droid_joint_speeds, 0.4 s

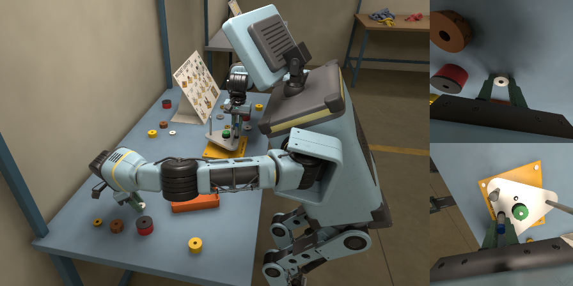R joints 123 42 -80 134 101 -97 1, 350 -147 117, 0 0 -100, 100 3 0, 16. L joints 126 35 -115 56 -57 91 -136, 585 315 18, -33 -18 -93, 47 -88 1, 31. Torso joints 371. Base. Camera 94 932 774, 26 -79 -56, -95 -31 -1

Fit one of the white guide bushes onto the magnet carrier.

[-0.01, 0.00, -0.01, 0.00, -0.02, 0.00, 0.00, 0.74, 0.00, 0.00, 0.00, -0.01, 0.00, 0.00, 0.00, 0.81, 0.000, 0.000, 0.000, 0.000]
